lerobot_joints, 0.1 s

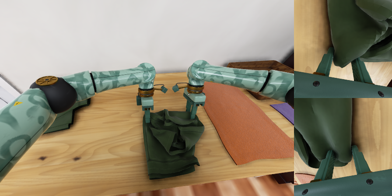R joints 100 45 -97 90 138 -114 -7, 498 -254 803, -34 1 -94, 94 0 -34, 36. L joints 100 -2 -100 62 143 -108 7, 498 -38 802, -35 0 -94, -94 0 35, 36. Torso joints 202. Base. Head -6 46. Camera 209 -8 1236, 69 -7 -72, -10 -100 0
{"right_j1.pos": 99.6, "right_j2.pos": 44.7, "right_j3.pos": -97.0, "right_j4.pos": 90.5, "right_j5.pos": 138.4, "right_j6.pos": -113.6, "right_j7.pos": -7.5, "right_grip.pos": 32, "left_j1.pos": 100.4, "left_j2.pos": -1.7, "left_j3.pos": -99.7, "left_j4.pos": 62.4, "left_j5.pos": 143.1, "left_j6.pos": -107.8, "left_j7.pos": 6.8, "left_grip.pos": 32, "t1.pos": 202.1, "forward.pos": 0.0, "left.pos": 0.0, "turn_left.pos": 0.0, "pan.pos": -5.7, "tilt.pos": 45.8}

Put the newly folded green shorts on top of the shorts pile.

{"right_j1.pos": 99.3, "right_j2.pos": 44.9, "right_j3.pos": -97.0, "right_j4.pos": 90.9, "right_j5.pos": 138.1, "right_j6.pos": -113.2, "right_j7.pos": -7.4, "right_grip.pos": 23, "left_j1.pos": 100.1, "left_j2.pos": -1.6, "left_j3.pos": -99.7, "left_j4.pos": 62.7, "left_j5.pos": 142.7, "left_j6.pos": -107.5, "left_j7.pos": 6.8, "left_grip.pos": 23, "t1.pos": 202.2, "forward.pos": 0.0, "left.pos": 0.0, "turn_left.pos": 0.0, "pan.pos": -5.7, "tilt.pos": 45.7}
